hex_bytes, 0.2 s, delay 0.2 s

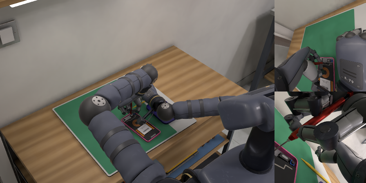R 18 960 1096, -26 64 73, -52 -73 45, 0, tips 35 65 102, 21 42 64, 5 40 64, -10 38 59, -22 38 55. L -3 953 942, 19 97 -14, 96 -22 -19, 0, tips 18 -36 107, 19 -57 108, 6 -45 63, -10 -43 56, -22 -42 51. Base. Camera 1796, 2 66 75, 100 -2 0

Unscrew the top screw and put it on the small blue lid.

800800800800800800FFF8008008008008008008008008008008008008008008008038038017DB85E6A4FFF800800800800800800800800800800800800800800800800800800
